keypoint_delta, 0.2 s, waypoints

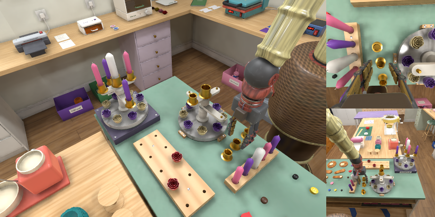R 236 575 420, 0 100 0, -58 0 81, 54. Camera 639, -5 70 71, 100 7 0

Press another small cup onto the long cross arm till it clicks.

R501500501499501499499501499
